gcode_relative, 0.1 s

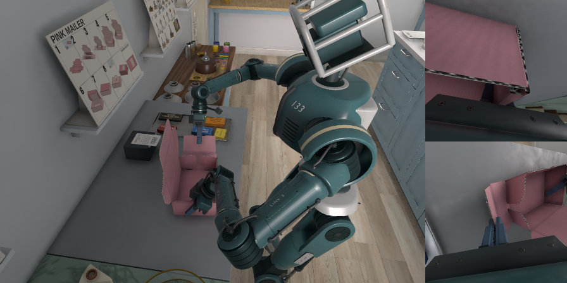R 427 -220 87, 0 50 -87, 0 87 50, 2. L 443 106 27, 55 -1 -83, -1 100 -2, 10. Base. Camera 338 769 869, 2 -78 -62, -100 -3 0

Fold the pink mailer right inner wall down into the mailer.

T1 G91 G1 X0.1 Y10.1 Z9.0 A-4.6 B0.0 C0.0 S0.4
T2 G91 G1 X0.0 Y0.0 Z0.0 A0.0 B0.0 C0.0 S9.4
